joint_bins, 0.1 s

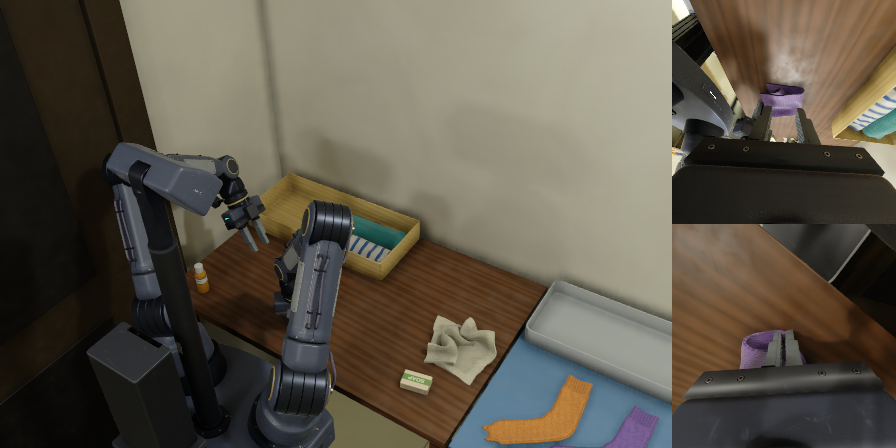R joints -35 47 5 114 -33 37 30, 335 27 17, 0 0 -100, -61 79 0, 4. L joints 17 21 7 99 7 68 -104, 426 221 158, -8 -50 -86, 100 -4 -7, 34. Torso joints 493. Base. Camera -607 -828 1376, 62 47 -63, 57 -82 -5

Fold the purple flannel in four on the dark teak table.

129 125 130 128 128 131 124 6 128 128 128 128 128 128 128 79 128 128 128 128
